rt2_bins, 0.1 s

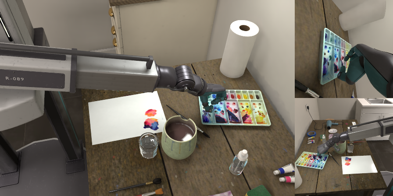R 98 819 62, 41 28 -87, -56 83 0, 4, tips 17 31 103, 18 66 105, 6 35 82, -8 30 76, -18 31 69. Camera 683 440 887, -64 13 -76, 21 98 -1

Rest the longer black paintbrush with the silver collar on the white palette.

0 130 110 125 128 127 126 232 128 128 128 128 128 128 128 128 129 128 128 128 128 128 128
